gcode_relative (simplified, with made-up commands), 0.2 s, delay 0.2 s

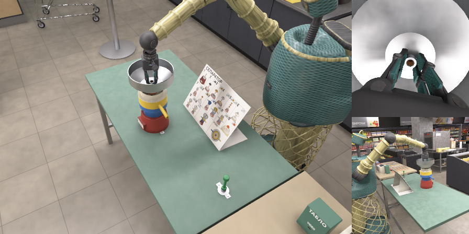R 863 -19 313, 0 0 -100, 100 -5 0, 25. Base. Camera 940 1122 1192, -12 -69 -71, -98 17 0

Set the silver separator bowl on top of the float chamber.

G91 G1 X0.2 Y0.4 Z-8.0 A0.0 B0.0 C0.0 S9.8
